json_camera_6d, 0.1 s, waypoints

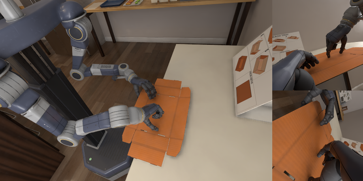R 99 142 657, 62 64 44, 33 -73 60, 37, tips 14 11 124, 15 83 125, 6 44 73, -10 40 65, -22 39 59. L 51 43 783, 36 93 -5, -56 26 79, 72, tips 15 -3 124, 21 -91 126, 4 -91 125, -12 -91 122, -27 -93 108. Base. Camera 600, -19 -67 -72
{"right": {"position": [0.099, 0.142, 0.657], "rotation": [-0.707, 0.226, 0.670, 0.332, -0.731, 0.596], "gripper": 0.037, "thumb": [0.014, 0.011, 0.124], "index": [0.015, 0.083, 0.125], "middle": [0.006, 0.044, 0.073], "ring": [-0.010, 0.040, 0.065], "little": [-0.022, 0.039, 0.059]}, "left": {"position": [0.051, 0.043, 0.783], "rotation": [-0.750, 0.255, -0.610, -0.556, 0.255, 0.791], "gripper": 0.072, "thumb": [0.015, -0.003, 0.124], "index": [0.021, -0.091, 0.126], "middle": [0.004, -0.091, 0.125], "ring": [-0.012, -0.091, 0.122], "little": [-0.027, -0.093, 0.108]}, "base": [0.000, 0.000, 0.000]}

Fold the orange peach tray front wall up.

{"right": {"position": [0.100, 0.149, 0.665], "rotation": [-0.713, 0.222, 0.666, 0.332, -0.729, 0.598], "gripper": 0.041, "thumb": [0.015, 0.006, 0.124], "index": [0.015, 0.087, 0.125], "middle": [0.006, 0.044, 0.074], "ring": [-0.010, 0.041, 0.066], "little": [-0.020, 0.039, 0.060]}, "left": {"position": [0.051, 0.044, 0.784], "rotation": [-0.751, 0.251, -0.611, -0.563, 0.241, 0.791], "gripper": 0.073, "thumb": [0.015, -0.003, 0.124], "index": [0.021, -0.091, 0.126], "middle": [0.004, -0.091, 0.125], "ring": [-0.012, -0.091, 0.122], "little": [-0.027, -0.093, 0.108]}, "base": [0.000, 0.000, 0.000]}
